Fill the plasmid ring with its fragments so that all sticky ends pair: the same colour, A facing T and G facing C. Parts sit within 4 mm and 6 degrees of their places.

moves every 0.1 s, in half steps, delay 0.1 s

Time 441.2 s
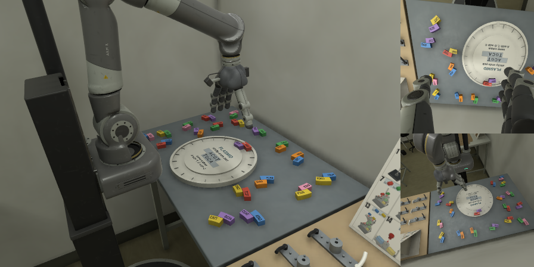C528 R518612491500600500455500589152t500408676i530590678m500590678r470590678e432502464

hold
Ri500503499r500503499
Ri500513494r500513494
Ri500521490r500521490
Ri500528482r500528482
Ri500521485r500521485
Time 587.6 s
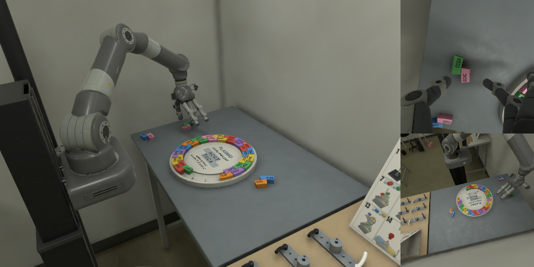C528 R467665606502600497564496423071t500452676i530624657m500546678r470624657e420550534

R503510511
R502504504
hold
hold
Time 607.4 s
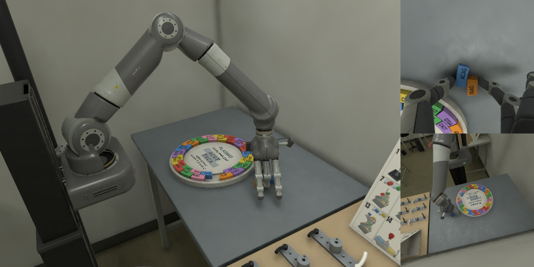C528 R543674478500600497495497400051t500461676i530624657m500535678r470625657e470539490

R500498500t500505500m500495500
R500490500t500501500m500499500
R500480500t500504499i500498502m500493498r500498502
R497466501500498500500t500507498i500493506m500487496r500494505
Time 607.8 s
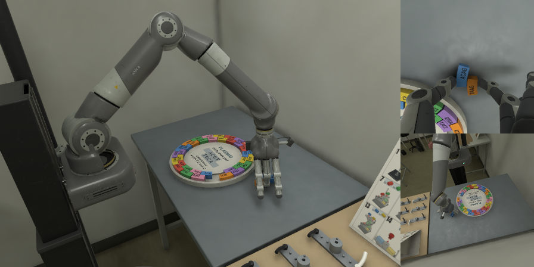C528 R543673478500600497495497400046t500464676i530624657m500533678r470625657e469538490

R495454501500490500500t500510498m500484496r500493506
R487452502500474500500i500492506m500486496r500492506
R478460501500458500500t500510497i500492506m500485496r500492506
R472476505500440500500i500492506r500492506
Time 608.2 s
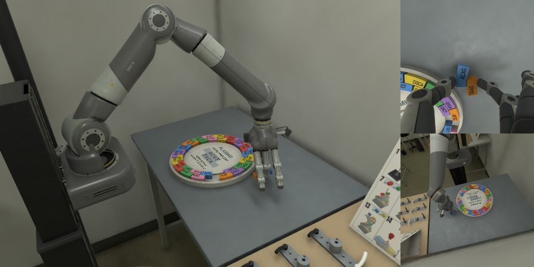C528 R541663479501600497509497400044t500464676i530617664m500532678r470617664e465532488

R464488507499426502500i500492505r500492505
R461496508499420502500t500510498i500492505r500492505
R460498509499420502500i500492505r500492505
R459500507500420500500i500492505r500492505
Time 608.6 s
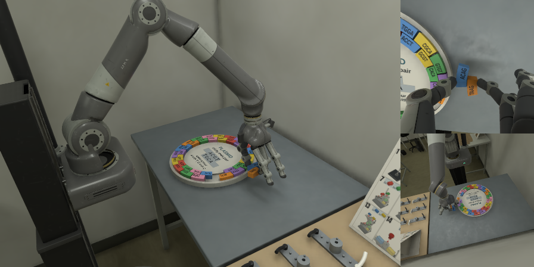C528 R533661480502600498561497421044t500465675i530607670m500532678r470607670e460525482

R459500507502418501500i500492505r500492505
R459500507501418503500
R459500507499418502500
R461500508500418500500
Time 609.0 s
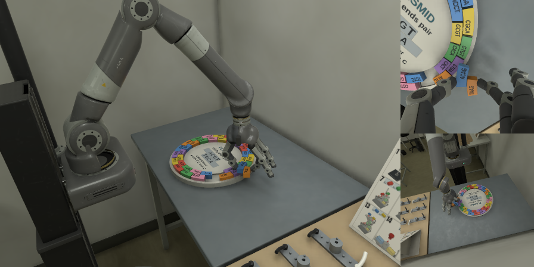C528 R524661482503600499596497473044t500465676i530599675m500532678r470599675e456520474

R461500508500418500500
R459500507499418502500i500501499r500500499
R459500507501418503500
R459500507502418501500
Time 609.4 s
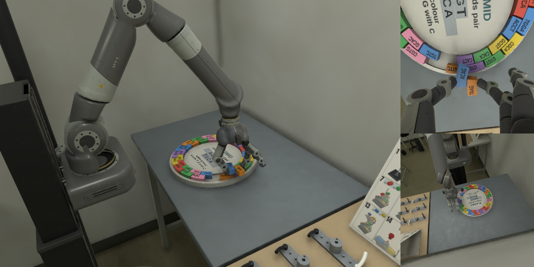C528 R515661484503600501593497535044t500465676i530598675m500532678r470598675e452516468

R459498507500418500500i500498500r500497501
R461498508500416500500
R461500508499418502500i500497501
R462504506499424502500
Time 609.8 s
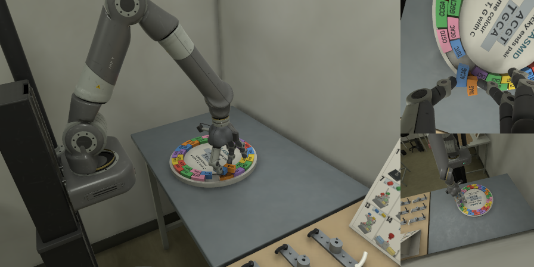C528 R506660485502600502554497584044t500465676i530597675m500532678r470596676e449514463

R467506506500430500500
R474508506502442501500
R479510504501458503500
R487510502500474500500
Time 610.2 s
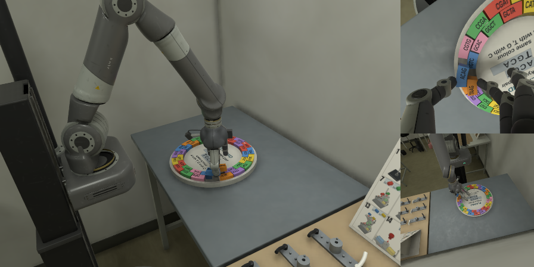C528 R499662487500600503507497600044t500465676i530596676m500532678r470595676e448513459

R493508500500486500500
R497504501
R500502500500498500500
hold
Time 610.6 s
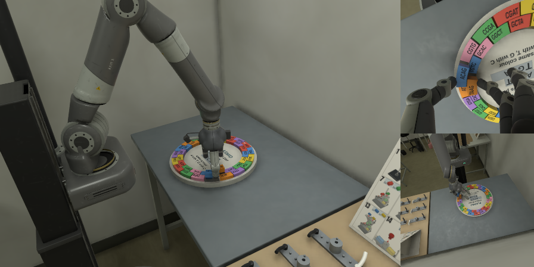C528 R498664487500600503498497600044t500465676i530596676m500532678r470595676e449513459

hold
hold
R499502502
R498508503
R499516502500498500500
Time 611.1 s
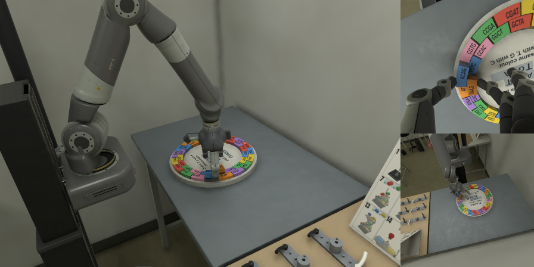C528 R498664487500600503497497600044t500465676i530596676m500532678r470595676e449513459

R500522500
R500522500
R498518499
R498512499
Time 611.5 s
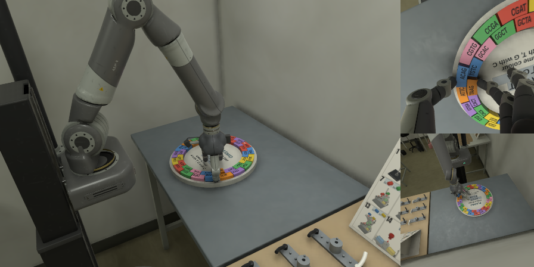C528 R498669487500600503496497600044t500465676i530596676m500532678r470595676e452515460

R500506500
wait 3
Rt500505499m500493499
R500502500t500499500m500499500
Rt500498500m500501500
Rt500497500m500503500
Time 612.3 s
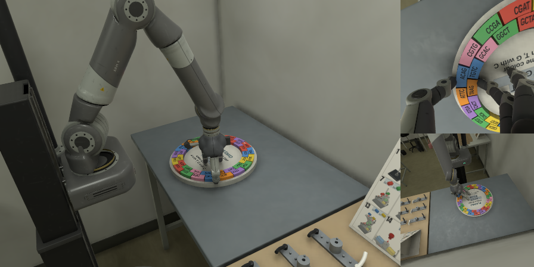C528 R498670487500600503496497600045t500464676i530596676m500532678r470595676e454516460

R500500500t500497500m500504500
R500496500t500492500i500508496m500510500r500508496
R500494500t500487500i500518490m500514500r500517491
R500490500t500490500i500520488m500511500r500517491
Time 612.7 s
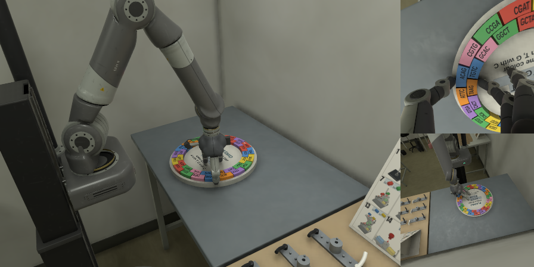C528 R498670487500600503496497600052t500460676i530597675m500536678r470596676e453516460

R500476500t500494500i500518488r500516490
R501458503i500513490r500514489
R499436513i500509493r500511491
R499420530r500508493
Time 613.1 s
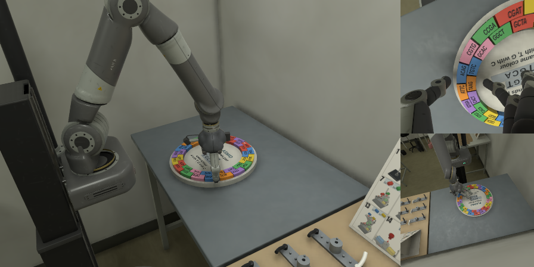C528 R498664487500600503496497600072t500451676i530619662m500546678r470616664e449513459

R499412550i500503497
R500410569
R499416578i500501499
R500426576
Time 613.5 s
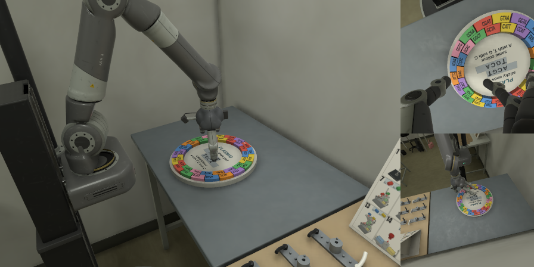C528 R498645498501600503496497600072t500451676i530624658m500547678r470624657e436508459

R500442564
R500458548
R499476530
R499490513
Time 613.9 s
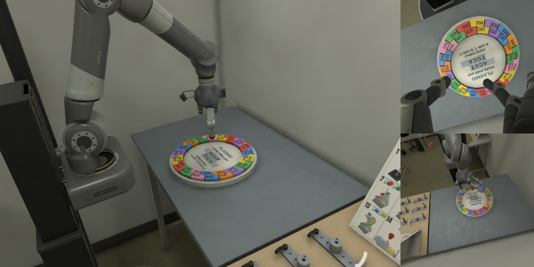C528 R497632512500600502496498600072t500451676i530625657m500547678r470624657e432507461

R500498504
hold
hold
hold
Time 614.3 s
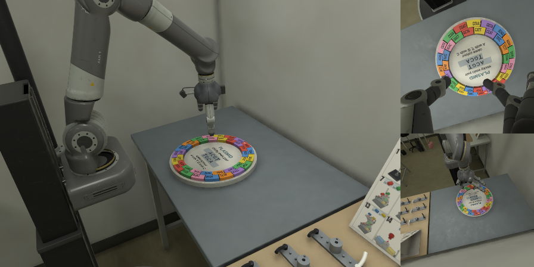C528 R497631513500600503496497600072t500451676i530625657m500547678r470624657e432507462

hold
hold
hold
hold
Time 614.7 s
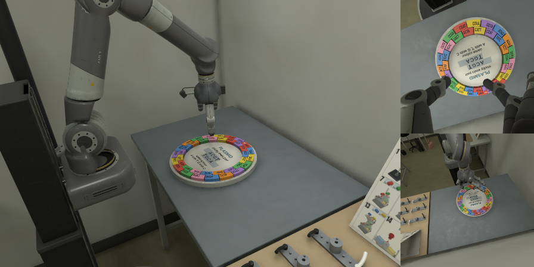C528 R497631513500600503496497600072t500451676i530625657m500547678r470624657e432507462

hold
hold
hold
hold
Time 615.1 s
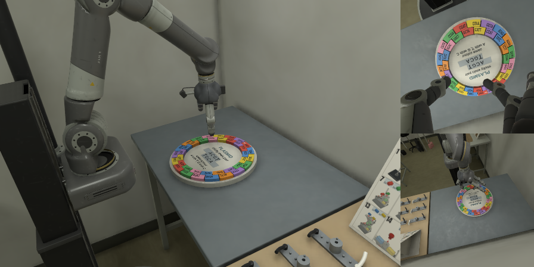C528 R497631513500600503496497600072t500451676i530625657m500547678r470624657e432507462

done
